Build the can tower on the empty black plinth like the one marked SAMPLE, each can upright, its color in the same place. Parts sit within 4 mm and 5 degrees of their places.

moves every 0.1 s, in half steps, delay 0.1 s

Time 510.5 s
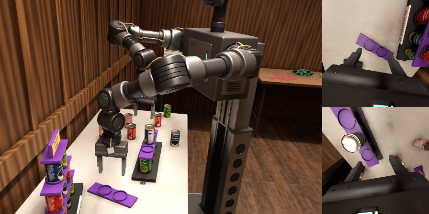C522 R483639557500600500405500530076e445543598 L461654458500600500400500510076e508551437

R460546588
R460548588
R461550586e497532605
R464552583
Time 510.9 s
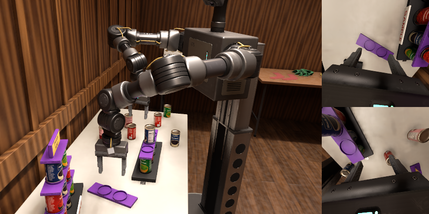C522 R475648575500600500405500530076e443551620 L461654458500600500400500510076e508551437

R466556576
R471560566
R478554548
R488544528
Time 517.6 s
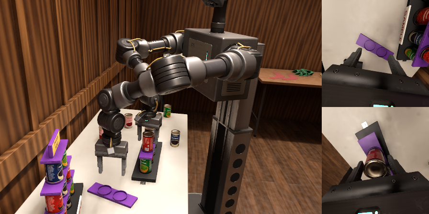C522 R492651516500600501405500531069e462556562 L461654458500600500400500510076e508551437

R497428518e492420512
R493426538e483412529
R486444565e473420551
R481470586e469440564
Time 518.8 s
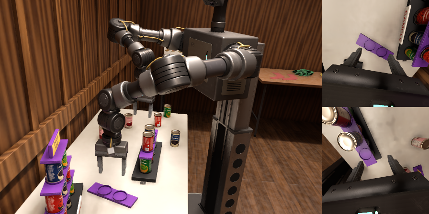C522 R482638558500600500405500531069e446541597 L461654458500600500400500510076e508551437

R497524512
R499510504500500500500
R500502500
hold
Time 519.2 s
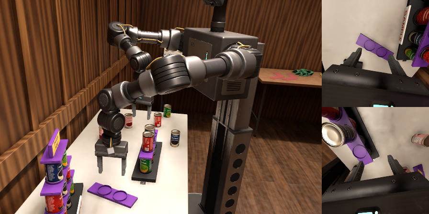C522 R482642561500600500405500531069e445543599 L461654458500600500400500510076e508551437

hold
B497500496
B489500482
B479501463
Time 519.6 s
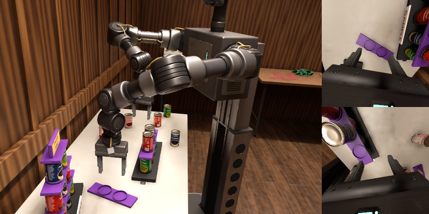C522 R482642562500600500405500531069e447543601 L461654458500600500401500510076e507551439

R505500506 L502498507 B469502446
B462502437
B460502435
B463502438
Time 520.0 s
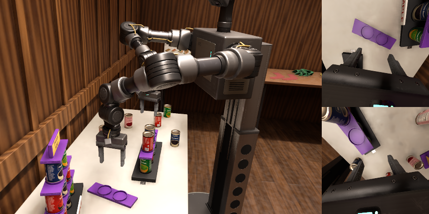C522 R496642580500600500411500545069e469543627 L458654482500600500403500525076e501551457

B470502449
B479501466
hold
R495504496 L497506495
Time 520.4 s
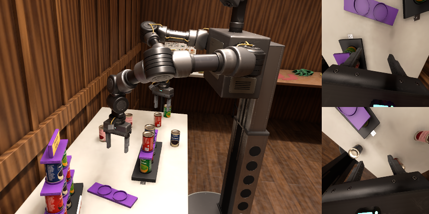C522 R510642594500600500418500557069e486543641 L460654501500600499408500538076e499551468

hold
hold
L502500501
hold
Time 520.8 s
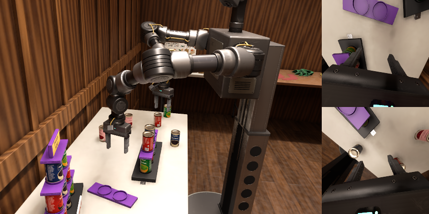C522 R509642593500600500417500556069e485543640 L459655500500600500407500538076e499551467

hold
hold
hold
hold
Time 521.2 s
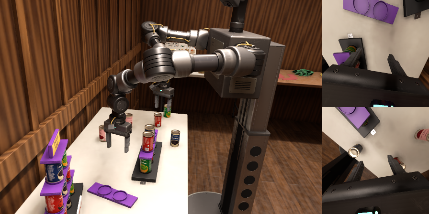C522 R509642593500600500418500557069e485543640 L460654500500600500407500538076e499551467

hold
R502506501 L502506501
R500520500e500516500 L500520500e500516500
R500538500e500534500 L500538500e500534500
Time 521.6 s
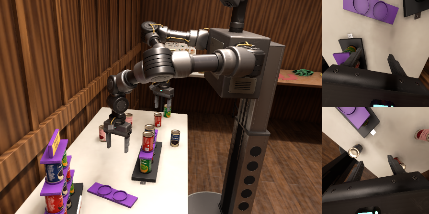C522 R509642593500600500418500557069e485545640 L460655500500600500407500538076e499552467

R500550500e500546500 L500550500e500546500
R500552500e500548500 L500552500e500548500
R500550500e500546500 L500550500e500546500
R500538500e501534502 L500538500e501538498
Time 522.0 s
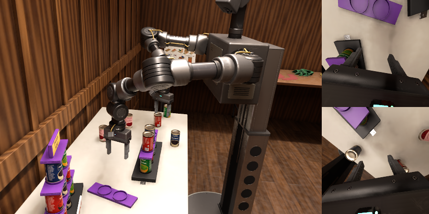C522 R509652593500600500417500557069e485555640 L460665500500600500407500538076e499562468

R500518500 L500518500
hold
hold
hold
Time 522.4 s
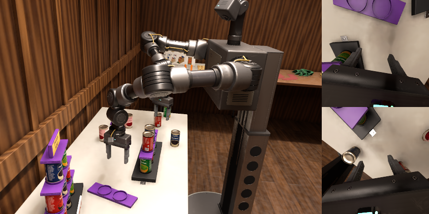C522 R509655593500600500418500557069e485557640 L460668500500600500407500538076e499565467

hold
hold
R497508524500500500507 L499506489500484500506
R496512551 L500510479500470500500
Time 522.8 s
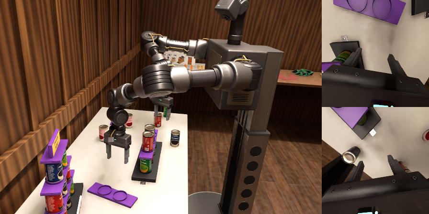C522 R509656593500600500417500556069e485557641 L460668500500600500407500537076e499565467

R494518579 L500512471500460500500
R491520595 L499510473500460500500
R491522605 L499510473500460500500
R492522608e542506620 L499510473500462500500
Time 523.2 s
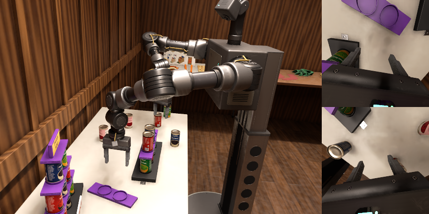C522 R507659610500600500418500557069e489560662 L460670494500600500401500511082e501568463

R492522608e550506614 L500512471500462500500
R490520599 L500510471500460500500
R493516581 L500510471500460500500
R495512561 L498510470500460500500
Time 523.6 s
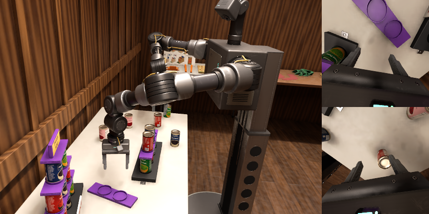C522 R505663631500600500418500557076e500562684 L459671489500600500401500483082e503571459

R497508532 L498512470500462500500
R499504512 L500512471500462500500
L498510470500462500500
L498510470500460500500e508506488
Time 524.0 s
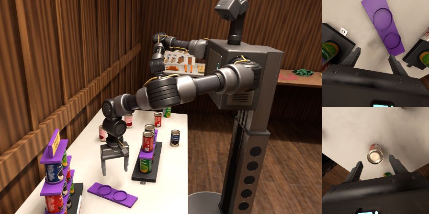C522 R505664637500600500417500556076e503563689 L459673483500600500410500457082e505574456

L499510473500460500500e507502490
L499510473499462502500e508508486
L499512473499462502500e511512484
L500512471500462500500
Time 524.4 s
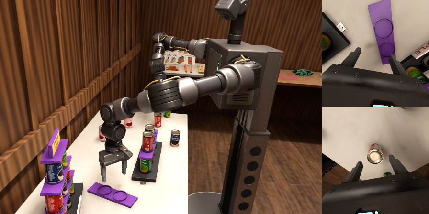C522 R505664637500600500418500557076e503563689 L459675477500600500425500434082e507575453

L498510470500460500500
L498510470500460500500
L499510473500462500500
L501510473500464500500
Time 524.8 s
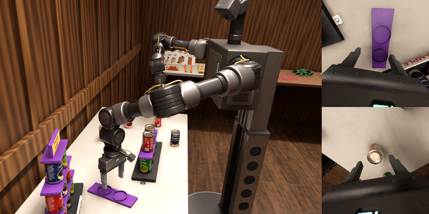C522 R505664637500600500418500557076e503563689 L459677471500600500447500415082e508578451

L501508482500476500500
hold
hold
hold
